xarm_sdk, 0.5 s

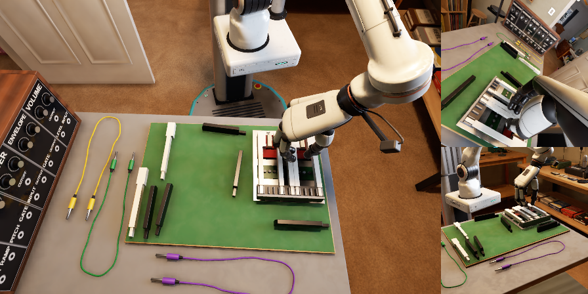R 634 -11 951, 3 13 -99, -29 -95 -13, 19, tips 21 46 177, 34 86 178, 9 87 178, -14 57 94, -30 55 84. Camera 894 -259 1545, -47 7 -88, 20 98 -3
arm.set_servo_cartesian([634.4, -11.2, 950.9, -172.4, 0.5, -16.7])
arm.set_gripper_position(118)
arm.move_thumb(21.5, 46.2, 177.1)
arm.move_index(34.1, 86.3, 177.9)
arm.move_middle(8.7, 86.6, 178.1)
arm.move_ring(-13.8, 57.2, 94.1)
arm.move_little(-30.3, 55.5, 84.4)

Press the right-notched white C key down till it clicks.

arm.set_servo_cartesian([634.1, -11.4, 940.9, -172.0, 0.7, -16.7])
arm.move_thumb(21.4, 46.3, 177.1)
arm.move_middle(8.8, 85.8, 178.1)
arm.move_ring(-13.8, 57.2, 93.7)
arm.move_little(-30.3, 55.1, 84.9)
